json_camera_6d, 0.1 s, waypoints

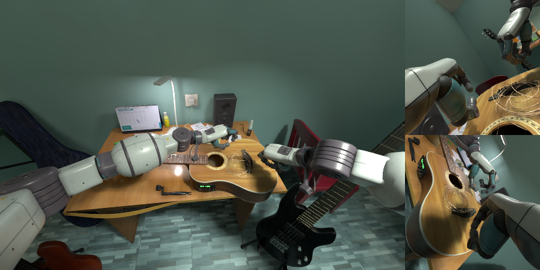R 286 127 625, 17 51 84, -68 -56 48, 0, tips 24 47 134, 28 68 135, 9 54 84. L 140 36 726, 66 38 65, -66 70 26, 5, tips 24 -40 133, 27 -76 135, 8 -54 93. Base. Head -6 40. Camera 636, 0 -76 -64
{"right": {"position": [0.286, 0.127, 0.625], "rotation": [-0.717, 0.650, -0.253, -0.677, -0.560, 0.478], "gripper": 0.000, "thumb": [0.024, 0.047, 0.134], "index": [0.028, 0.068, 0.135], "middle": [0.009, 0.054, 0.084]}, "left": {"position": [0.140, 0.036, 0.726], "rotation": [0.354, 0.601, -0.717, -0.661, 0.703, 0.262], "gripper": 0.005, "thumb": [0.024, -0.040, 0.133], "index": [0.027, -0.076, 0.135], "middle": [0.008, -0.054, 0.093]}, "base": [0.000, 0.000, 0.000], "head": [-0.100, 0.700]}

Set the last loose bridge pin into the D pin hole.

{"right": {"position": [0.277, 0.112, 0.625], "rotation": [-0.887, 0.321, -0.332, -0.453, -0.744, 0.491], "gripper": 0.000, "thumb": [0.024, 0.049, 0.133], "index": [0.028, 0.065, 0.134], "middle": [0.009, 0.054, 0.085]}, "left": {"position": [0.141, 0.037, 0.726], "rotation": [0.354, 0.600, -0.717, -0.661, 0.703, 0.262], "gripper": 0.004, "thumb": [0.024, -0.041, 0.133], "index": [0.027, -0.076, 0.135], "middle": [0.008, -0.054, 0.093]}, "base": [0.000, 0.000, -0.001], "head": [-0.113, 0.700]}
